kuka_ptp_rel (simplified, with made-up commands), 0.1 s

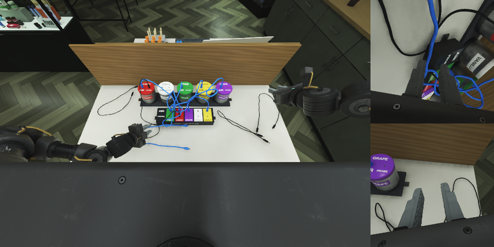R joints 84 81 -102 132 -29 -46 -85, 517 -419 268, 80 0 -60, 19 -95 25, 28. L joints 44 52 -117 129 46 -51 -24, 403 204 78, 68 -32 -66, 71 9 69, 21. Torso joints 831. Base. Head 0 63. Camera 114 0 707, 46 0 -89, 0 -100 0

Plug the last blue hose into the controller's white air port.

L: PTP_REL {A1 -0.05, A2 -0.06, A3 0.04, A4 0.03, A5 0.07, A6 -0.07, A7 -0.10}
